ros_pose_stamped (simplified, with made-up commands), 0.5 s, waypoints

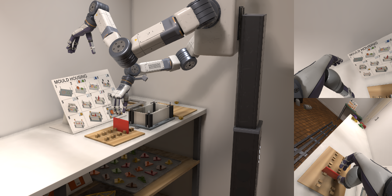R 512 20 119, 0 0 -100, 32 95 0, 23, tips 15 28 124, 24 66 125, 6 66 126, -10 41 66, -21 40 59. L 671 101 427, 0 0 -100, -100 5 0, 96, tips 15 12 123, 21 -106 124, 4 -106 125, -13 -107 122, -28 -104 102. Base. Camera -284 1721 666, 35 -90 -25, -93 -36 0
right_pose: {position: {x: 0.5123, y: 0.0203, z: 0.1189}, orientation: {x: -0.161, y: -0.987, z: 0.001, w: 0.000}}
right_gripper: {position: 0.0230}
right_thumb: {thumb_x: 0.0150, thumb_y: 0.0279, thumb_z: 0.1244}
right_index: {index_x: 0.0240, index_y: 0.0658, index_z: 0.1253}
right_middle: {middle_x: 0.0059, middle_y: 0.0660, middle_z: 0.1256}
right_ring: {ring_x: -0.0098, ring_y: 0.0406, ring_z: 0.0665}
right_little: {little_x: -0.0211, little_y: 0.0396, little_z: 0.0593}
left_pose: {position: {x: 0.6713, y: 0.1010, z: 0.4269}, orientation: {x: -0.690, y: 0.724, z: 0.001, w: 0.000}}
left_gripper: {position: 0.0960}
left_thumb: {thumb_x: 0.0150, thumb_y: 0.0120, thumb_z: 0.1231}
left_index: {index_x: 0.0211, index_y: -0.1056, index_z: 0.1242}
left_middle: {middle_x: 0.0040, middle_y: -0.1062, middle_z: 0.1253}
left_ring: {ring_x: -0.0126, ring_y: -0.1069, ring_z: 0.1215}
left_little: {little_x: -0.0282, little_y: -0.1044, little_z: 0.1022}
base: {forward: 0.0000, left: 0.0000, turn_left: 0.000}

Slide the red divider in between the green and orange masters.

right_pose: {position: {x: 0.5150, y: 0.0201, z: 0.0878}, orientation: {x: -0.167, y: -0.986, z: -0.007, w: -0.002}}
right_gripper: {position: 0.0227}
right_thumb: {thumb_x: 0.0151, thumb_y: 0.0278, thumb_z: 0.1244}
right_index: {index_x: 0.0239, index_y: 0.0654, index_z: 0.1260}
right_ring: {ring_x: -0.0101, ring_y: 0.0410, ring_z: 0.0657}
right_little: {little_x: -0.0210, little_y: 0.0397, little_z: 0.0593}
left_pose: {position: {x: 0.6706, y: 0.1004, z: 0.4274}, orientation: {x: -0.690, y: 0.724, z: 0.000, w: 0.000}}
base: {forward: 0.0000, left: -0.0001, turn_left: 0.000}
